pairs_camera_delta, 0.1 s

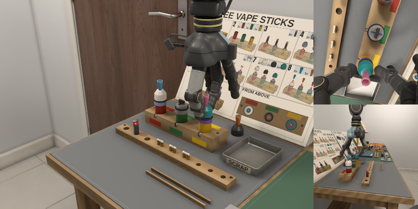R 114 2 816, 4 91 42, 55 -37 75, 34, tips 0 -30 175, 30 100 175, 0 27 178, -30 103 173. Camera 448, -3 -91 -42

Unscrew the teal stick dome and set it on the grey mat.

position x=+0 y=+1 z=-1 rotation rx=+0.8 ry=+22.3 rz=+10.2 grip=+7 thumb thumb_x=+0 thumb_y=-3 thumb_z=+0 index index_x=+0 index_y=+16 index_z=-10 middle middle_x=+0 middle_y=+4 middle_z=+0 ring ring_x=+0 ring_y=+16 ring_z=-11
